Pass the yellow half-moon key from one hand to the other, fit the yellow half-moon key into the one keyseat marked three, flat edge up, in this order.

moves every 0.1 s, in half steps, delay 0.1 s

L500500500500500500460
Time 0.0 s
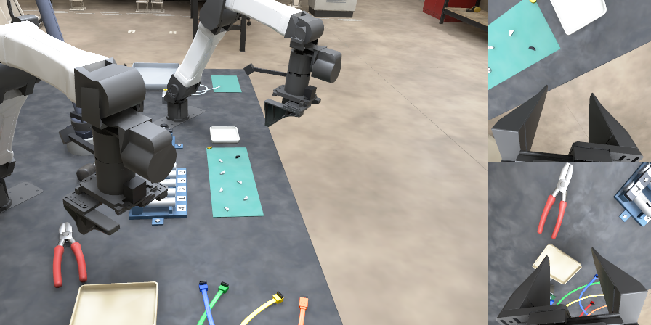C529 R446621410500600501555499584075 L527627534499600500554501584075

L495498497500506500460
L486494491499514498460
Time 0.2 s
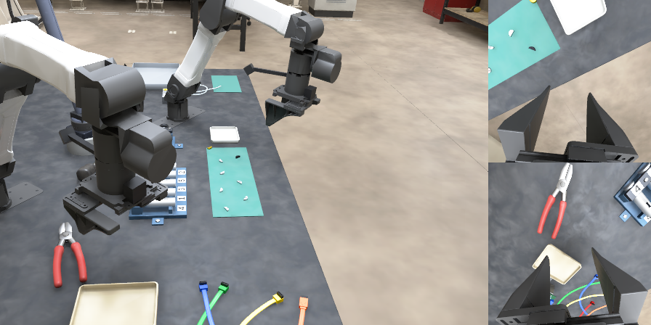C529 R446621410500600501555499584075 L527627534499600500555501584056

L474492485496528498479
L461488483497540497500
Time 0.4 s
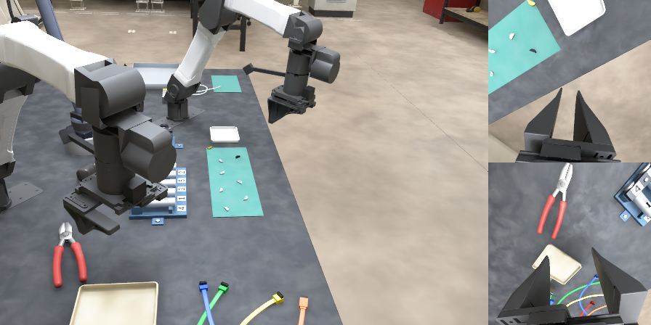C529 R446621410500600501555499584075 L525626533499600500559501580024

L449484481497552497500
L442482479497560497500
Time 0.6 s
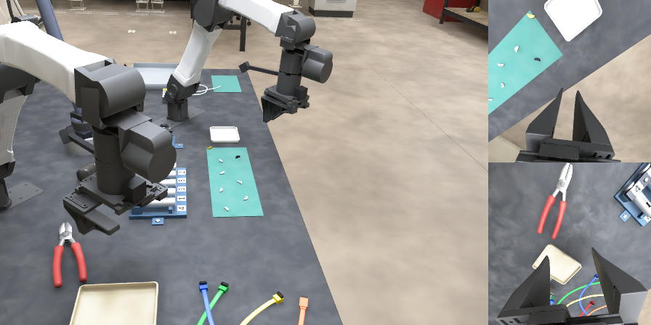C529 R446621410500600501555499584075 L521625531499600499571501570024

L439486482497566497500
L439492484496568495500
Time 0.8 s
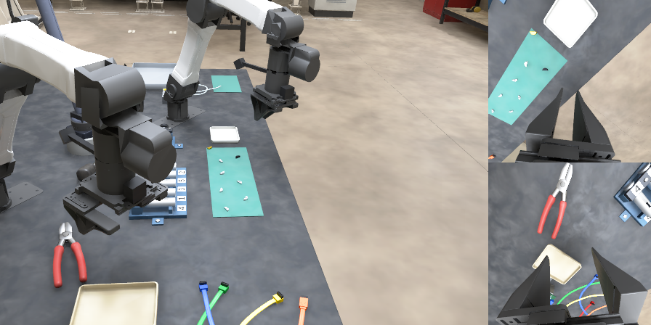C529 R446621410500600501555499584075 L515624529500600498584501554024

L441496487496568495500
L443498489496568495500
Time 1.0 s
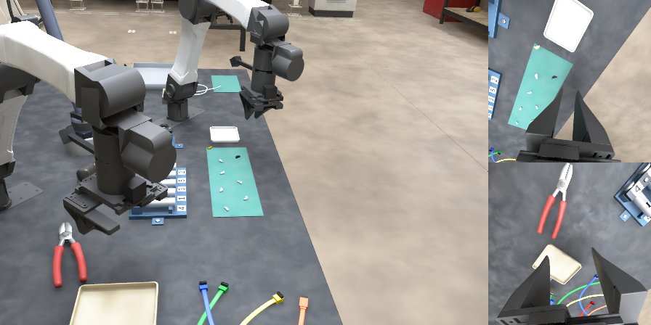C529 R446621410500600501555499584075 L509623528500600497594501533024

L443500489496570495500
L445504492496570495500
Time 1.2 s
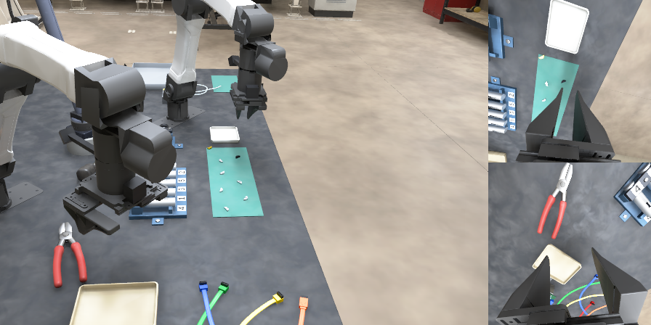C529 R446621410500600501555499584075 L503623526501600496600500510024

L448510492497568497500
L449516494497568497500
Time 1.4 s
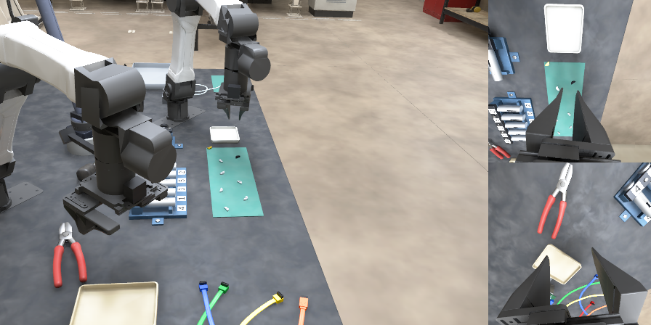C529 R446621410500600501555499584075 L497623526501600495599499486024

L449524494496566495500
L451532498496564495500
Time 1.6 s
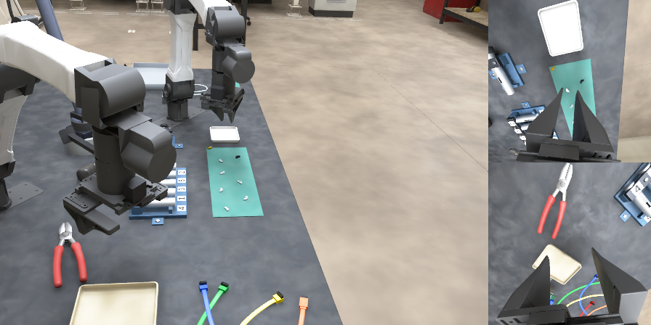C529 R446621410500600501555499584075 L492625525501600495593498464024

L456538498497556497500
L466544500497546497500
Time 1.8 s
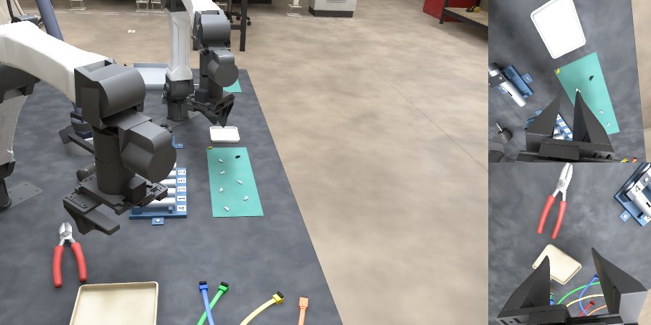C529 R446621410500600501555499584075 L487629525501600494584496445024

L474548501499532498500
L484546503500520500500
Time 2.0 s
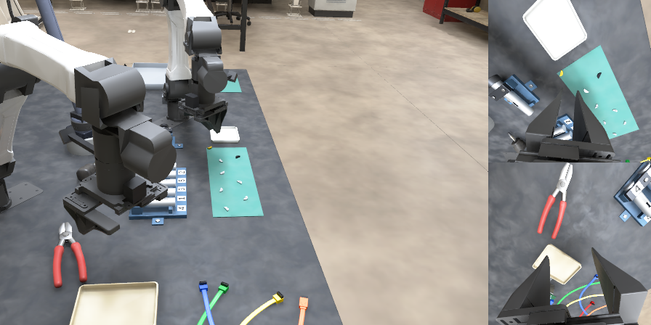C529 R446621410500600501555499584075 L484633525501600493575495434024

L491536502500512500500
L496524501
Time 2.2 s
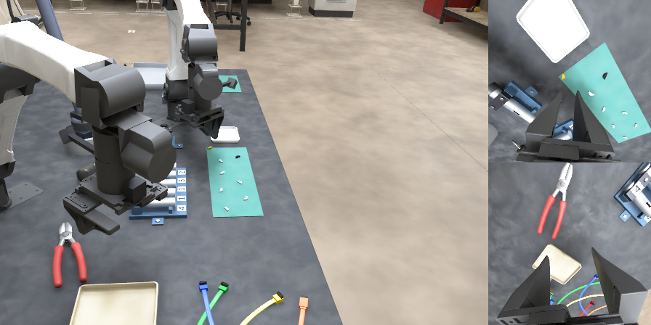C529 R446621410500600501555499584075 L483637525500600493572495430024

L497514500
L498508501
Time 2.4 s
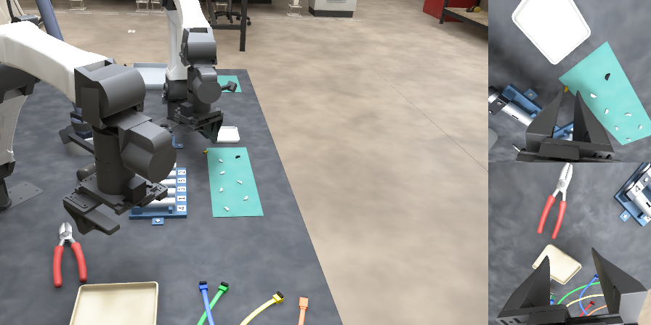C529 R446621410500600501555499584075 L483639525500600493571495429024

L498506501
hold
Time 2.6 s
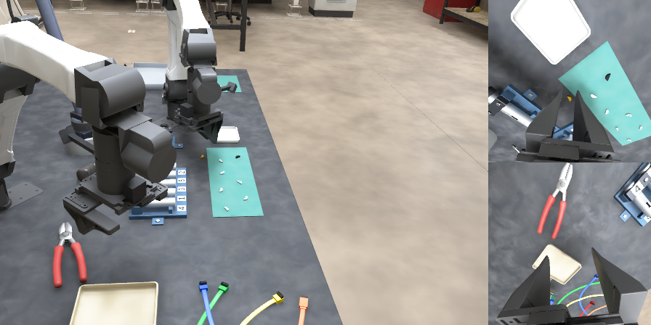C529 R446621410500600501555499584075 L483639525500600493571495429024

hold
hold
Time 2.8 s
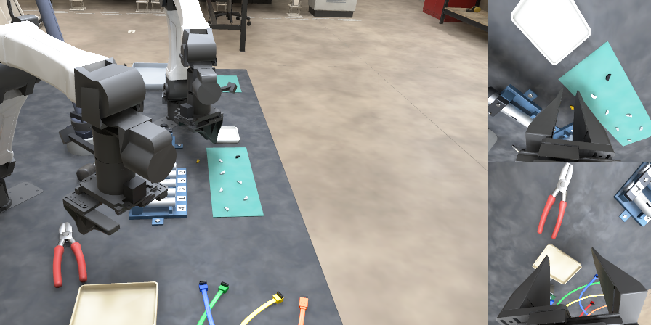C529 R446621410500600501555499584075 L483640525500600493571495429024

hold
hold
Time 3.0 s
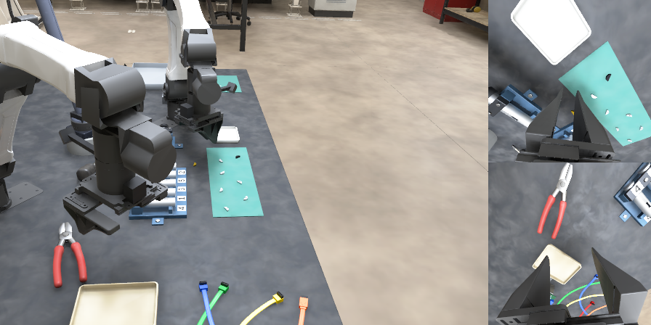C529 R446621410500600501555499584075 L483640525500600493571495429024

L495502491501492502500
L491500484501480502500
L488496468500468503500
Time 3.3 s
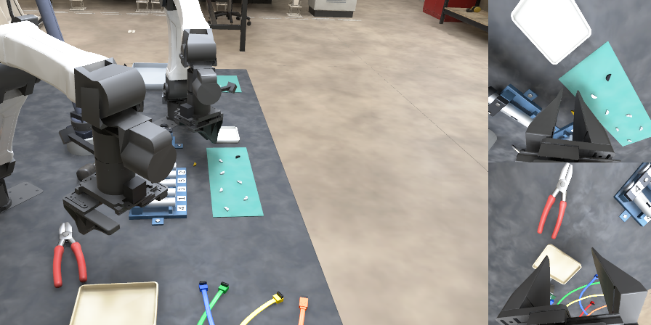C529 R446621410500600501555499584075 L482640525500600494572496431024

L485496458498458504500
L479498449498448504500
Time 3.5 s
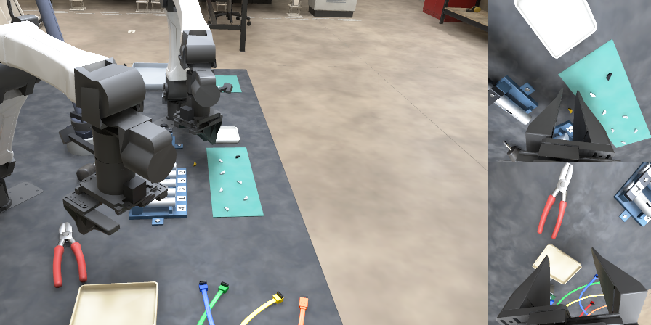C529 R446621410500600501555499584075 L481640523500600494579497438024

L473502444501444504500
L471504446501448504500
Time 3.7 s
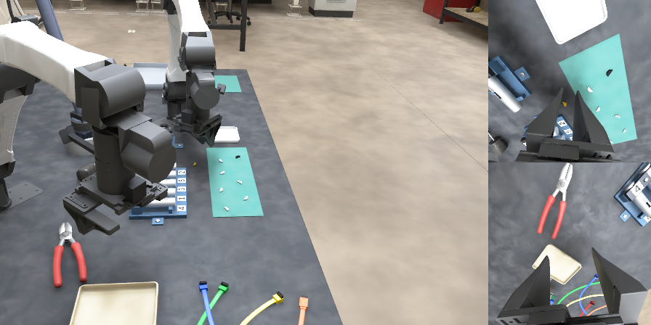C529 R446621410500600501555499584075 L480639518500600493588497453024

L474506451501454504500
L476506463501462504500
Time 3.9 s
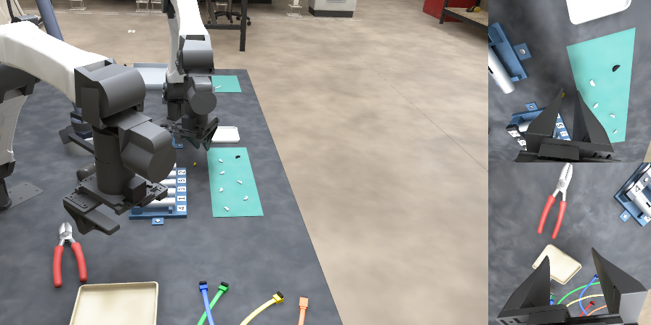C529 R446621410500600501555499584075 L477640512500600493595498470024

L478506469503470503500
L484504479503480503500
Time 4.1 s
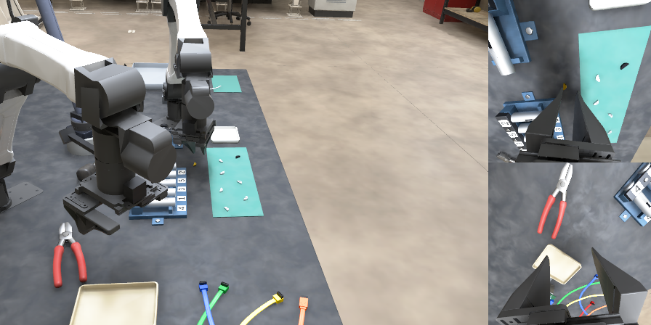C529 R446621410500600501555499584075 L475640508499600492599499483024

L490502488501488502500
L496500495
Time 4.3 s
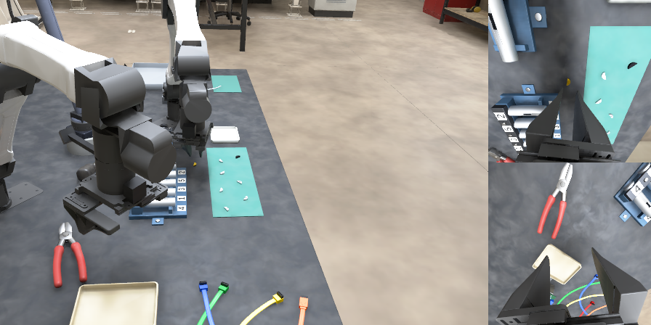C529 R446621410500600501555499584075 L473641505499600493600500491024

hold
L497500500501498502500
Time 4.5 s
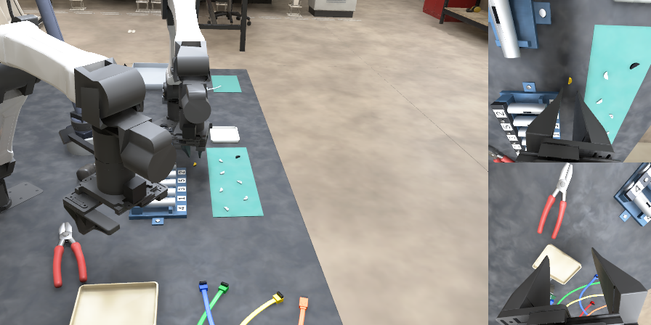C529 R446621410500600501555499584075 L473641505499600492600500493024

hold
hold
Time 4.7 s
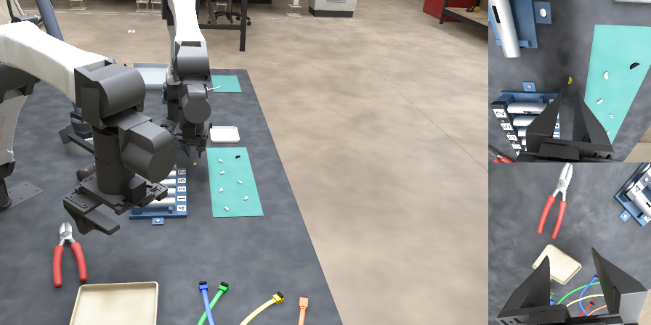C529 R446621410500600501555499584075 L473641505499600492600501494024

L503502500500500500490
L505506503499498498500
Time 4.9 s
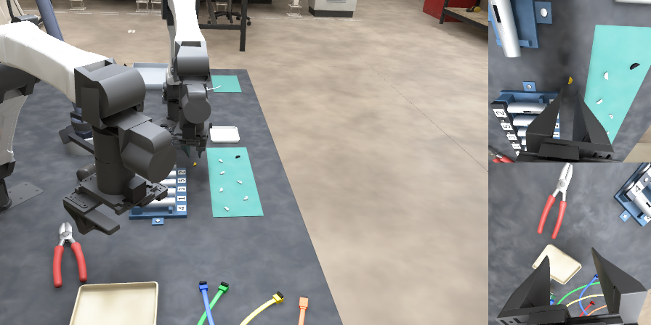C529 R446621410500600501555499584075 L473641505499600492600501494024

L502516506500498500500
L499524508501498502500
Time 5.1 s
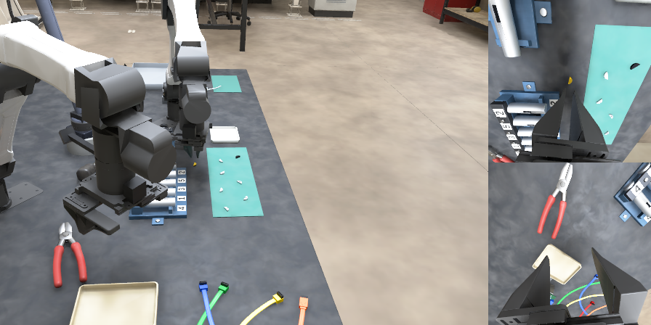C529 R446621410500600501555499584075 L473641504499600492600500494014

L501526507
L502524506
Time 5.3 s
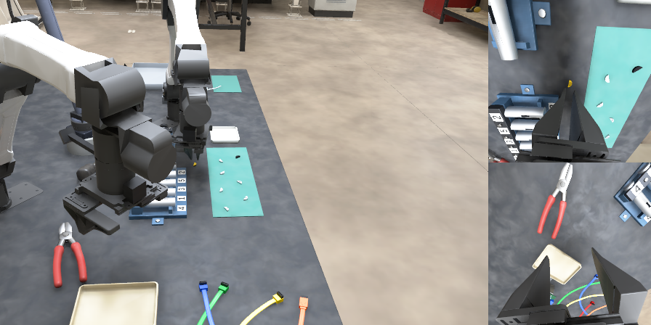C529 R446621410500600501555499584075 L473643505499600492600501495014

L503522503
L501520502503500500500
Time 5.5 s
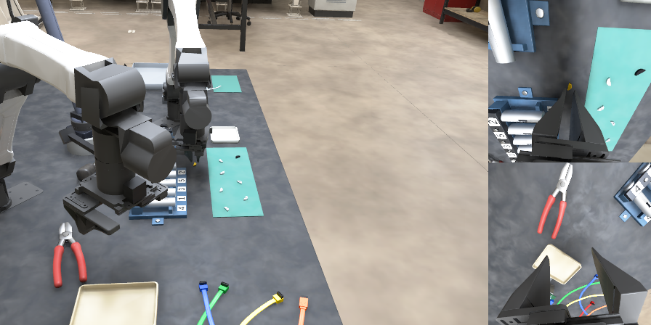C529 R446621410500600501555499584075 L473645506499600492600501495014

L501516502
hold
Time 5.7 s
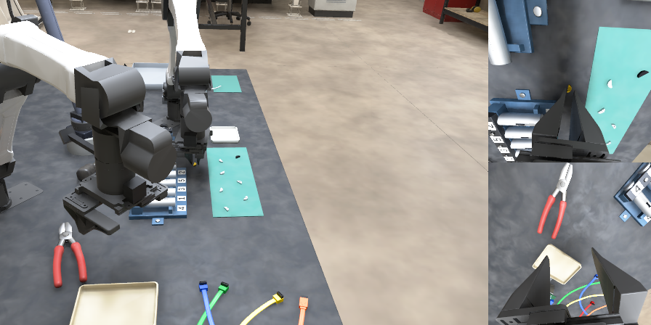C529 R446621410500600501555499584075 L473647506499600492600500495014

L498506501
hold
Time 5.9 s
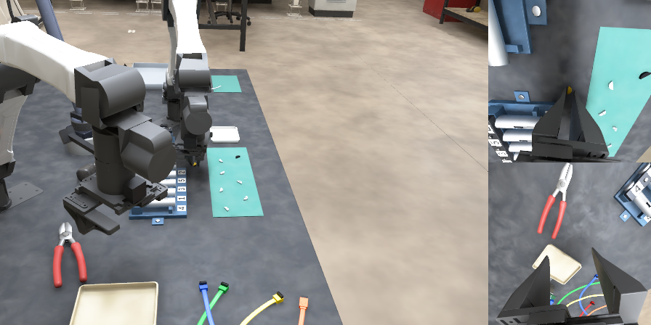C529 R446621410500600501555499584075 L473648506499600493600501495014

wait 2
L501504502500500500486
hold
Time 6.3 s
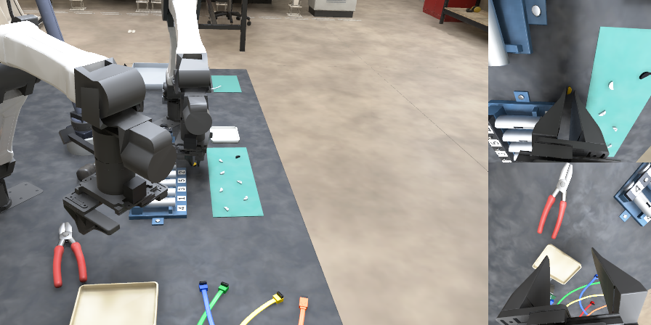C529 R446621410500600501555499584075 L473648506499600493600501495014

hold
hold
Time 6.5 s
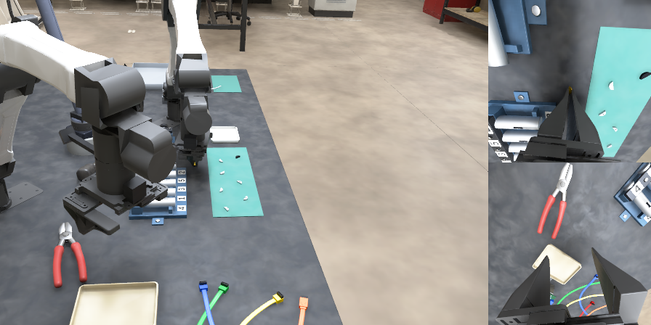C529 R446621410500600501555499584075 L473648506499600493600501495005

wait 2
R505496506500492497460 L502488499500498500500
R510492515499480493460 L502470493498498501500
R514488525498468491460 L499450487497496505500
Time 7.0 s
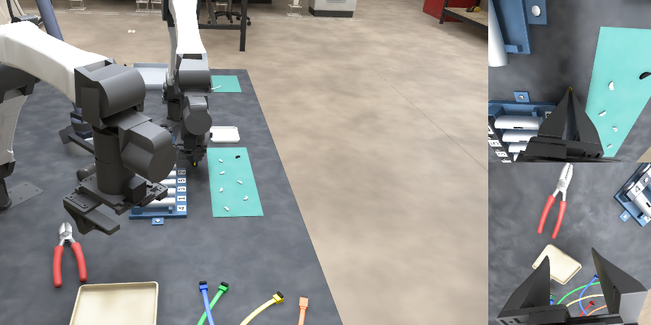C529 R447621411501600501553499585069 L474647506499600493600501495005

R519484534496458490464 L497438484495494510500
R524482543495446485500 L491436481496488520500
